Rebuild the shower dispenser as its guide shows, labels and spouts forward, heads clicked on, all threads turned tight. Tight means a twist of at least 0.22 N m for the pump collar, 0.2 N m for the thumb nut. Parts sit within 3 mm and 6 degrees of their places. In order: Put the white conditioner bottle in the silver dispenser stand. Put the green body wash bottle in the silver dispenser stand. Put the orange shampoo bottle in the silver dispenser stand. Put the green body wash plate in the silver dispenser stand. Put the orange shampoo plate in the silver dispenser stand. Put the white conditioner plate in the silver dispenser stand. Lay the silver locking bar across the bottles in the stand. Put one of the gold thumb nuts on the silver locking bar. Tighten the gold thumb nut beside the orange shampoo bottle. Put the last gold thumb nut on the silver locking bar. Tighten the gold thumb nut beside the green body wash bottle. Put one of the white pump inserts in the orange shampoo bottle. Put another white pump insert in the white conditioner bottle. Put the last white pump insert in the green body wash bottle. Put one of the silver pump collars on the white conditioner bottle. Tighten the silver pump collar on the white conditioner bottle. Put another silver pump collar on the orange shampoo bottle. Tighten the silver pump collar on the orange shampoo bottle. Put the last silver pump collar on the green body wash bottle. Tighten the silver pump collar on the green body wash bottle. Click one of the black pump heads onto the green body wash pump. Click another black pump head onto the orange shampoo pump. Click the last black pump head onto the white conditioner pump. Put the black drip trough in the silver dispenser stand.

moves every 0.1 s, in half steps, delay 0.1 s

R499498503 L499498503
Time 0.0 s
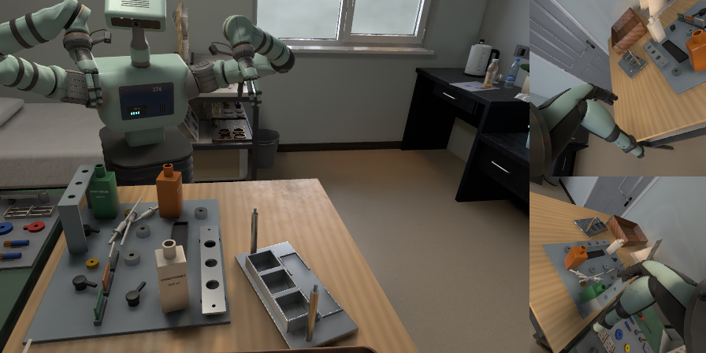C528 R397574480500600500548500412081t513490603i518589604m503590605e316558495 L490583516500600500452500588081t513510603i518411604m503410605e517568594

L498500501
L497508502501504502500
L495524503505510504500
L493542504506516506500e512536500
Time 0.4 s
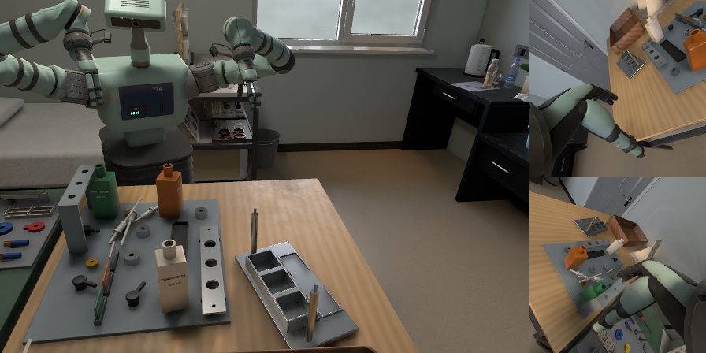C528 R397574480500600500548500412081t513490603i518589604m503590605e316558495 L490586516499600502455498589081t513510603i518411604m503410605e517570595

L490560506506520510500e513552501
L487572510507524512500e516564507
L485582517507530515500e515568517
L483590525505532516500e515580524
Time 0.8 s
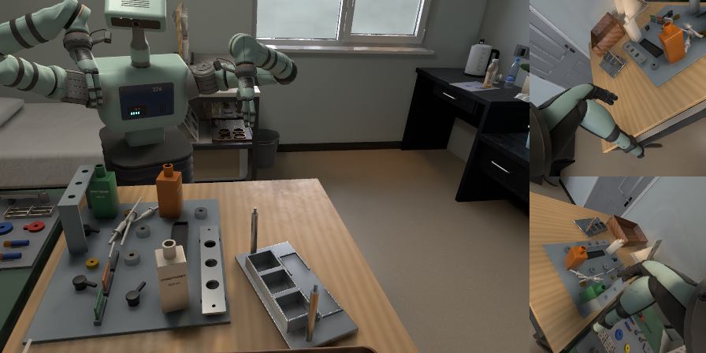C528 R397575480500600500548500412081t513490603i518589604m503590605e316558495 L487602518491599508473490596081t513510603i518411604m503410605e521583597

L481590531503532517500e512586530
L480590536500532519500e508588542
R498496501 L482586542496530519500e503584557
L483580548493526516500e497578563
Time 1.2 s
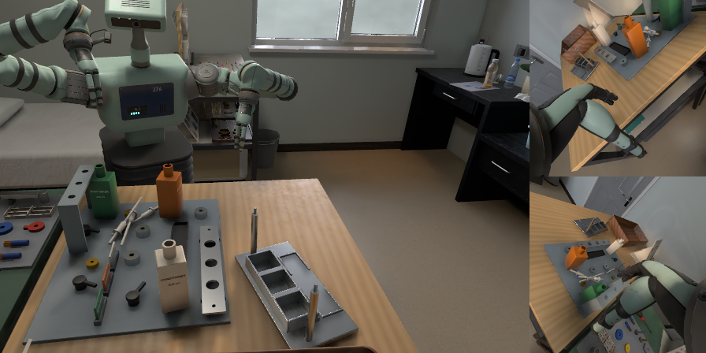C528 R397574480500600500548500412081t513490603i518589604m503590605e316558495 L482622526480597511499489599081t513510603i518411604m503410605e522601607

L485572552492524514500e493574568
L485562552490522514500
L487554551487516510500
L489544547488512507500
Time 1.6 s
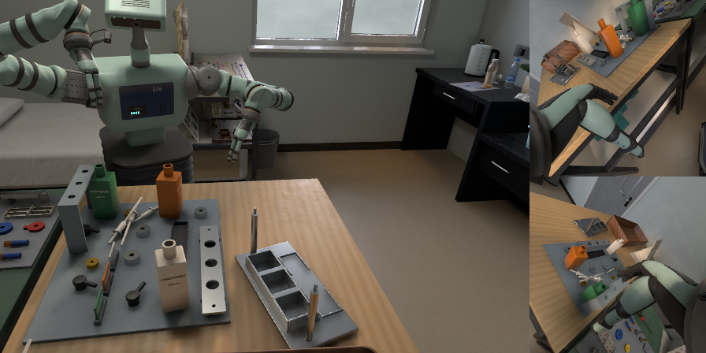C528 R397574480500600500548500412081t513490603i518589604m503590605e316558495 L479636537472596506515498599081t513510603i518411604m503410605e520614623

L491536543489512505500
L493528538490510504500e484520550
L495518529494506501500e489508540
L495510522496502500500e491506527
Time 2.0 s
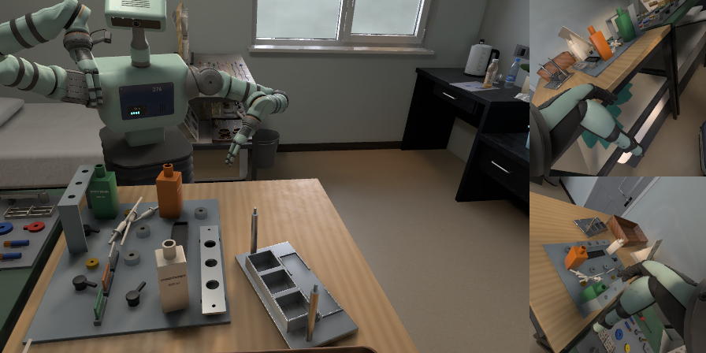C528 R397574481500600500548500412081t513490603i518589604m503590605e316558495 L478643544470595501522506597081t513510603i518411604m503410605e516619635

L497506514497502499500e493504516
hold
L499498503500500500500
hold
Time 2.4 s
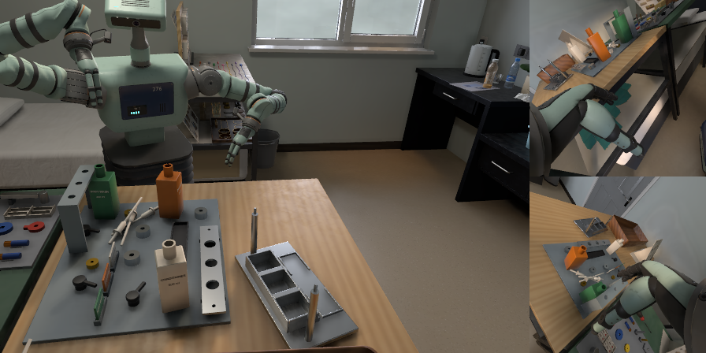C528 R397574480500600500548500412081t513490603i518589604m503590605e316558495 L478644546470595499523508597081t513510603i518411604m503410605e515620638

hold
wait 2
L497496502
L497494502
hold
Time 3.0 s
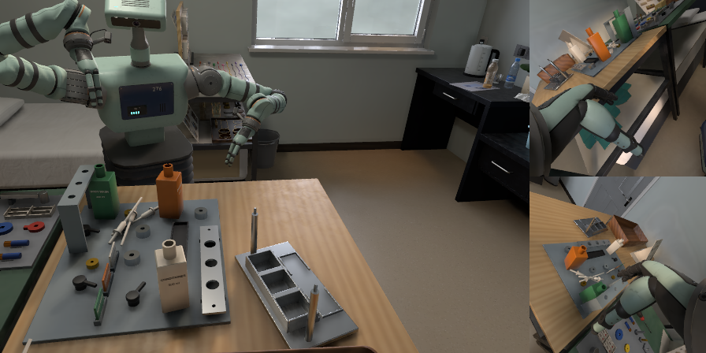C528 R397574480500600500548500412081t513490603i518589604m503590605e316558495 L477644546470595500522508597081t513510603i518411604m503410605e515619638

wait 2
L497498502
L495508503502494511500
L489528505506484529500e481540514
L484550508511470547500e462566526
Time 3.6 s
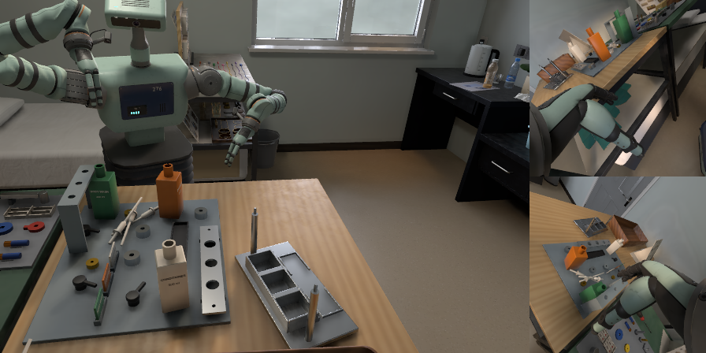C528 R397574480500600500548500412081t513490603i518589604m503590605e316558495 L477646546464593500519508598081t513510603i518411604m503410605e513623639

L482574513517456565500e440586544
L480592522523444582500e413594561
L479610534528430594500e383592577
L479626553533416598500e351580590
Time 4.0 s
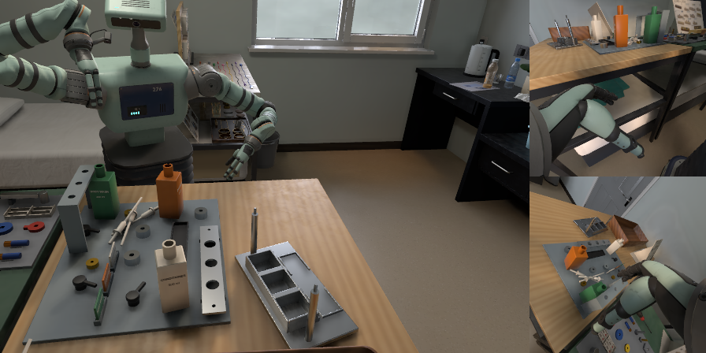C528 R397574480500600500548500412081t513490603i518589604m503590605e316558495 L471662549422561490481493598081t513510603i518411604m503410605e495643653

L481638575538408599500e326558595
L479642598541402597500e310528588
L469642621543400588500e305498577
L460632636541402578500e312472558
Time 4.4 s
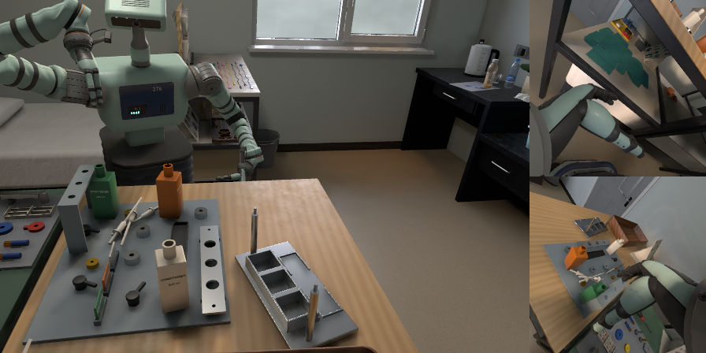C528 R397574481500600500548500412081t513490603i518589604m503590605e316558495 L467692566422507438448438559081t513510603i518411604m503410605e454650672

L451614641540408567500e330456538
L446590633536420553500e356450519
L449566612529438539500e390456505
L460542579521458527500e429466500
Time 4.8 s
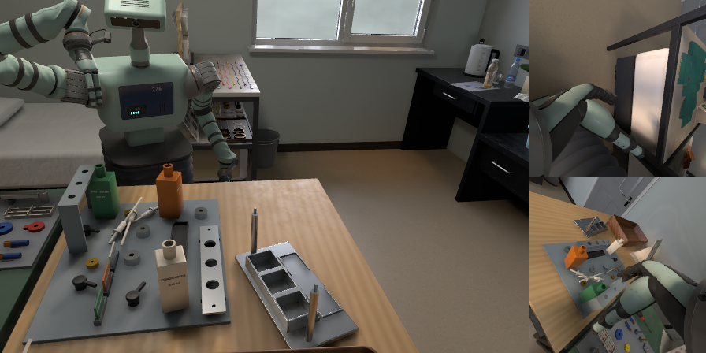C528 R396574480500600500548500412081t513490603i518589604m503590605e316558495 L458715594475504403465407505081t513510603i518411604m503410605e421640677

L477520543511478514500
L493504516
hold
L502498499500500500500
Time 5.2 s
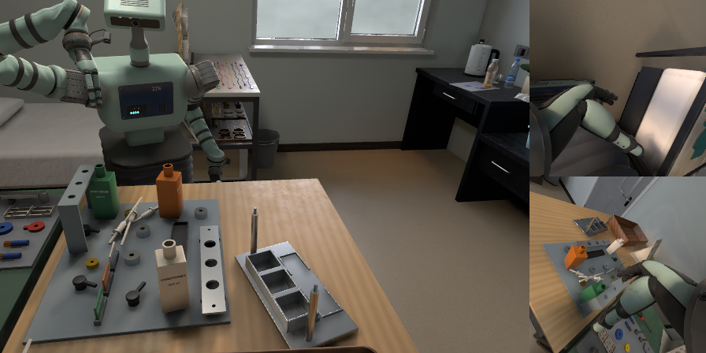C528 R397574480500600500548500412081t513490603i518589604m503590605e316558495 L454719602489509401474404494081t513510603i518411604m503410605e417637677

L500498500
B501500502
B505502510
B511505524
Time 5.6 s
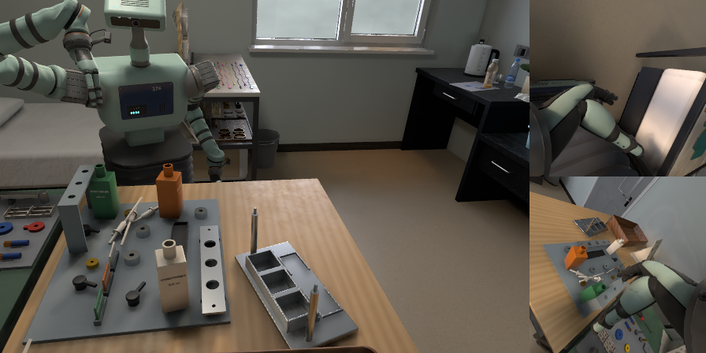C528 R397574480500600500548500412081t513490603i518589604m503590605e318558494 L455719602490509401474404494081t513510603i518411604m503410605e416637677

B518509538
B524512551
B529514561
B532516567
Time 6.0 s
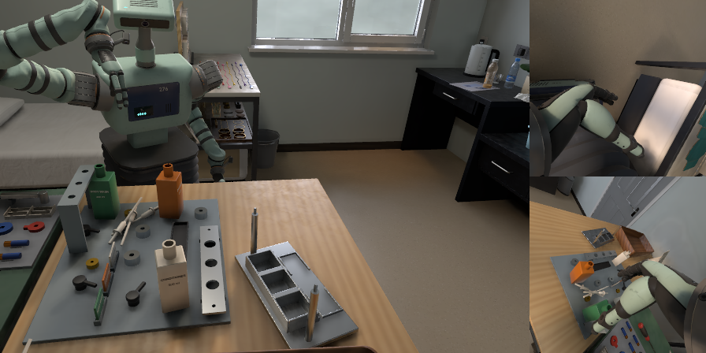C528 R421574478500600500559500419081t513490603i518589604m503590605e345558479 L462719606502509400475404490081t513510603i518411604m503410605e415637674

B533517570
B533517570
B531516567
B528514560
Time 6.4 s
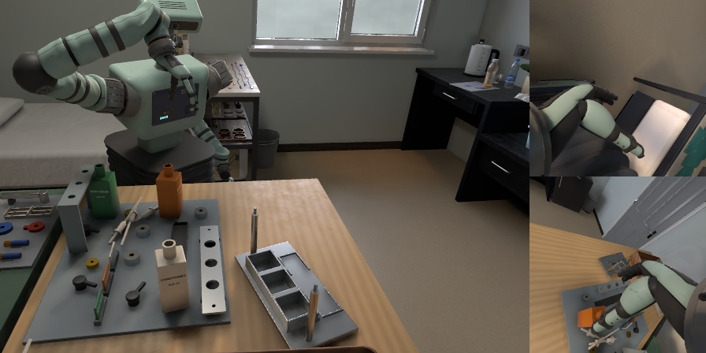C528 R462574479500600500575500434081t513490603i518589604m503590605e386558465 L474719613523510403477404485081t513510603i518411604m503410605e413637671

B523512550
B518509537
B511505523
B505502511
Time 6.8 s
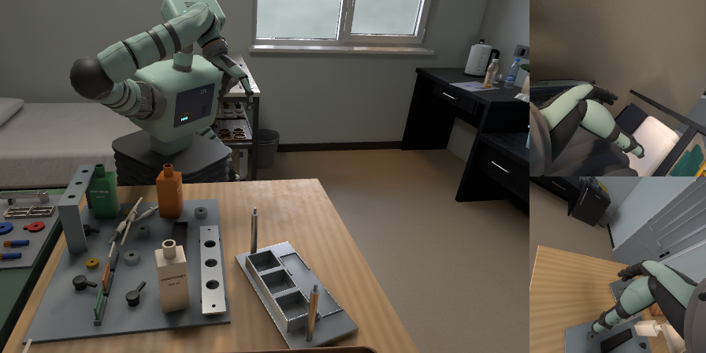C528 R488574486499600500583500445081t513490603i518589604m503590605e410558461 L482719620537510407480404482081t513510603i518411604m503410605e412637669

B505500510
B511499521
B519498536
B526499550
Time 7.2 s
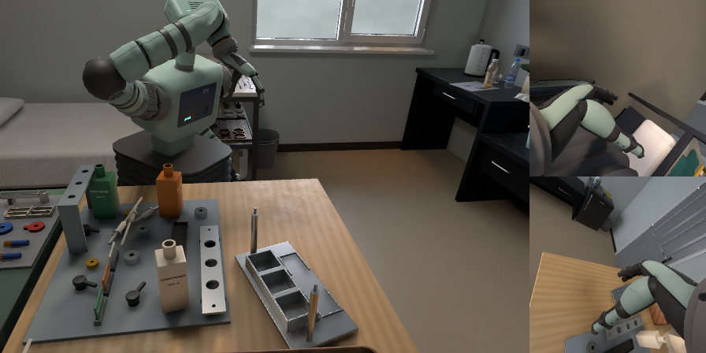C528 R494574488500600500586500449081t513490603i518589604m503590605e422558458 L482719622542509410480404481081t513510603i518411604m503410605e411637665

B532499560
B536499566
B537499570
B537499570
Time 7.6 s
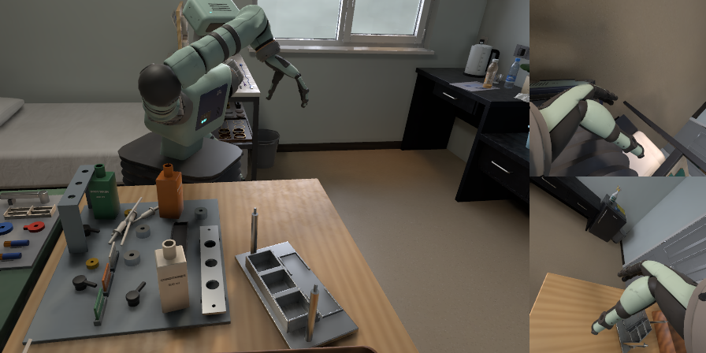C528 R526575496500600500594500466081t513490603i518589604m503590605e461558453 L488719625558510419485404478081t513510603i518411604m503410605e410637655

B535499567
B532499561
B527500551
B521500539
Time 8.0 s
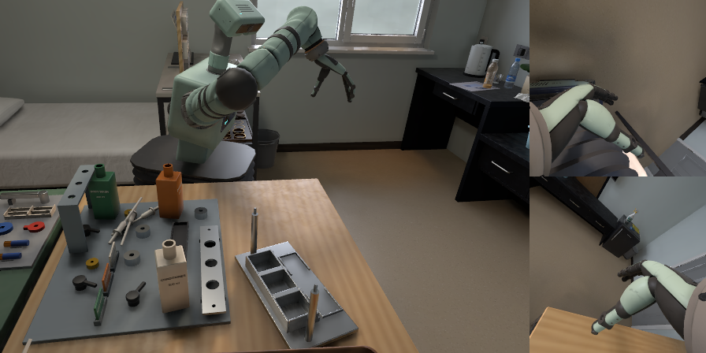C528 R555575511500600500599500486081t513490603i518589604m503590605e498558456 L492719630572510432489404475081t513510603i518411604m503410605e410637644

B513499525
hold
hold
hold
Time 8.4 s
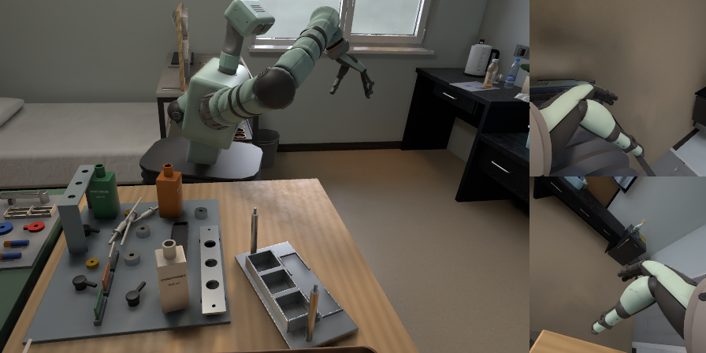C528 R563574517500600500600500492081t513490603i518589604m503590605e506558458 L494719632577510436491404475081t513510603i518411604m503410605e410637641

hold
hold
L503498501
hold
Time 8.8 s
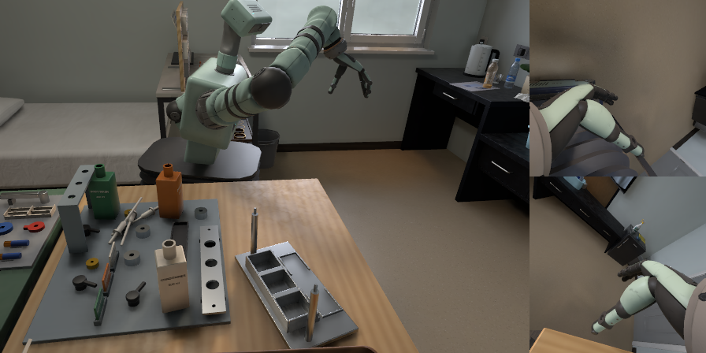C528 R563575517500600500600500492081t513490603i518589604m503590605e506558458 L493719632576510436491404475081t513510603i518411604m503410605e410637642

hold
hold
hold
R493500493500504500500t500502501i500498501m500497500
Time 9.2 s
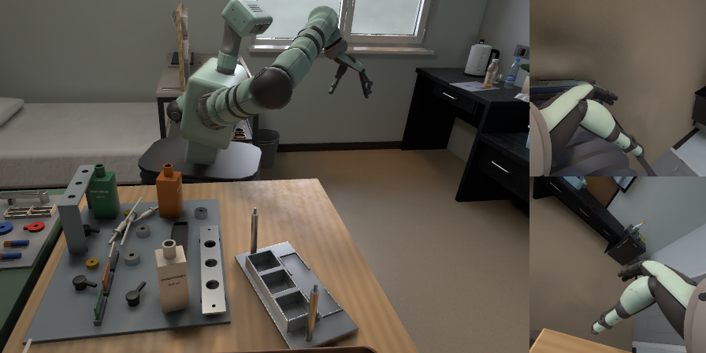C528 R563574517500600500600500492081t513490603i518589604m503590605e506558458 L493719632576509436491404475081t513510603i518411604m503410605e410637642

R485502483500510500500t500508501i500492501m500492500
R475502471500516500500i500491501m500498500
R467504462500522500500t500515503i500491502m500494500
R459508450500530500500t500501500i500500499m500498500
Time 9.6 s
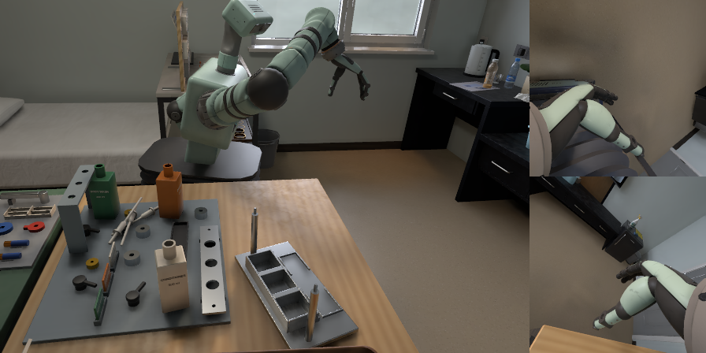C528 R559575512500600500598500482073t513497605i518581606m503585605e500558454 L493719632576510436491404475081t513510603i518411604m503410605e410637642

R454510441500534500500t500503500i500498500m500495500
R450510439498536501500t500498499i500499499m500495500
R449510437498538501500t500501499i500498500
R448510436500538500500t501518500i500487500m500493500
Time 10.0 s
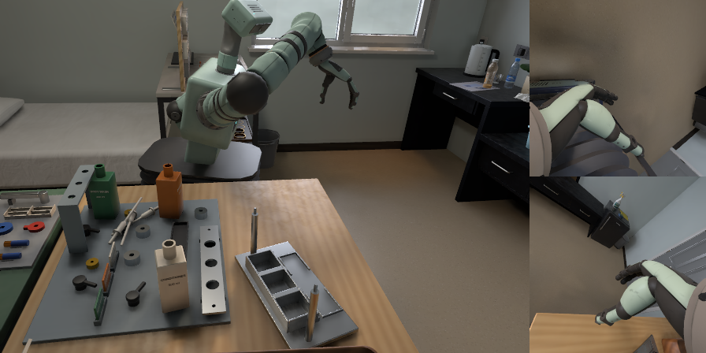C528 R549578499500600500591500457066t513500605i518578606m503579605e488560449 L493719632576510436491404475081t513510603i518411604m503410605e410637642

R448512436498538501500t500500499i500499500m500499500
R448510436498538501500t500498500
R449510437499538503500
R450510435499538503500
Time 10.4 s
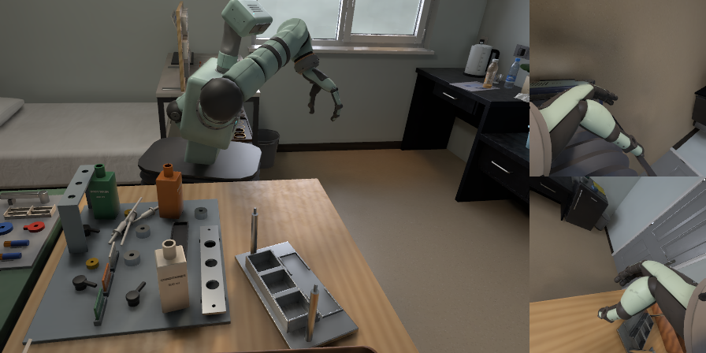C528 R538581484501600500575500433060t513504605i518576606m503577605e474563445 L493719632576510436491404475081t513510603i518411604m503410605e410637642

R450512435498538501500i500501500
R448512436500538500500
R449510437500536500500
R451510436498538501500e430506508
